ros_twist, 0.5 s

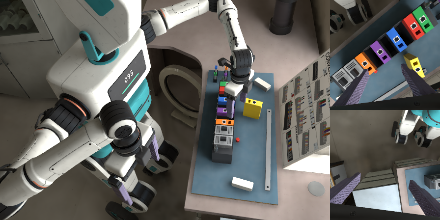R 360 -275 412, 0 0 -100, 0 100 0, 128. L 446 237 158, 0 0 -100, 19 98 0, 85. Base. Camera 658 -513 1138, -38 50 -78, 87 48 -11

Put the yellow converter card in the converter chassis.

right_twist: {linear: {x: 0.000, y: 0.000, z: 0.000}, angular: {x: 0.00, y: 0.00, z: 0.00}}
right_gripper: {position: 0.128}
left_twist: {linear: {x: 0.035, y: 0.074, z: 0.005}, angular: {x: -0.01, y: 0.01, z: 1.47}}
left_gripper: {position: 0.085}
cmd_vel: {linear: {x: 0.000, y: 0.000}, angular: {z: 0.000}}
